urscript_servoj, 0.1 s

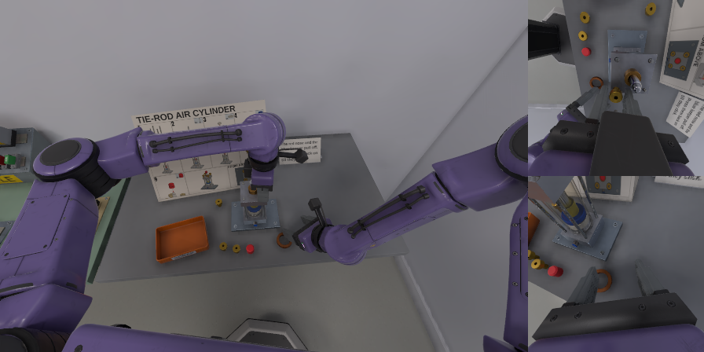R joints 120 15 24 129 -16 43 125, 434 -58 55, 52 45 -73, 66 -76 0, 65. L joints 90 28 91 101 -55 -110 -159, 467 44 179, 0 0 -100, 100 3 0, 30. Torso joints 821. Base. Head 6 51. Camera 126 8 680, 62 6 -78, 10 -99 0
servoj([2.0955, 0.2554, 0.4171, 2.2465, -0.2824, 0.7509, 2.1789]) # right
rq_move(78) # right
servoj([1.5623, 0.4838, 1.5841, 1.7585, -0.9533, -1.9268, -2.7807]) # left
rq_move(175) # left
set_torso([0.821])
set_base([0.000, 0.000, 0.0000])
set_head([0.1023, 0.8985])

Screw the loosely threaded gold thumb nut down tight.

servoj([2.0928, 0.2553, 0.4169, 2.2450, -0.2841, 0.7521, 2.1787]) # right
servoj([1.6416, 0.4847, 1.4977, 1.7598, -0.9380, -1.8351, -2.2751]) # left
